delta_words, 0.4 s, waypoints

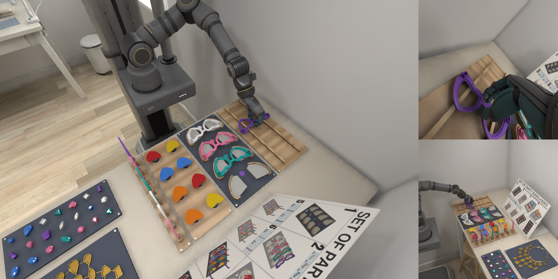R 169 590 503, 1 100 -2, 60 -2 -80, 17, tips 13 24 104, 20 53 106, 5 54 106. Base. Camera 1434, -1 82 57, 100 2 0

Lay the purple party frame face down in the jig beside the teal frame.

R right 0 close 17t500505500i500497500m500499499 B500500500
